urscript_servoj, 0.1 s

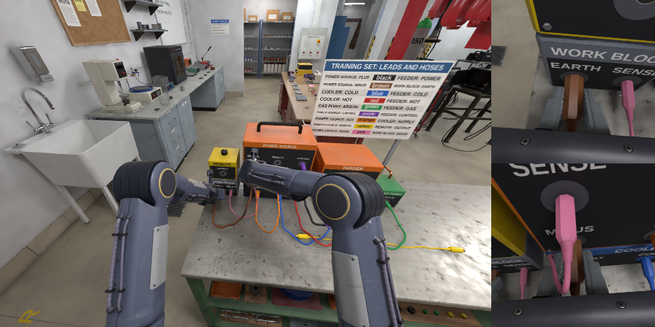R joints -29 53 3 73 -68 40 71, 672 39 160, 70 0 -71, 0 -100 0, 21. L joints -11 48 -17 92 -132 6 126, 671 209 45, 70 0 -71, 0 -100 -1, 21. Torso joints 511. Base. Camera 63 10 690, 80 8 -59, 10 -100 0
servoj([-0.5020, 0.9243, 0.0476, 1.2758, -1.1924, 0.6927, 1.2471]) # right
rq_move(206) # right
servoj([-0.1911, 0.8383, -0.3036, 1.6101, -2.3061, 0.1113, 2.2032]) # left
rq_move(206) # left
set_torso([0.511])
set_base([0.000, 0.000, 0.0000])

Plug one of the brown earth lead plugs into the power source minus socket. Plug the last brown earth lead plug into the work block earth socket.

servoj([-0.5063, 0.9174, 0.0469, 1.2861, -1.1933, 0.6949, 1.2524]) # right
rq_move(174) # right
servoj([-0.1852, 0.8307, -0.2938, 1.6224, -2.3119, 0.1191, 2.2033]) # left
rq_move(174) # left
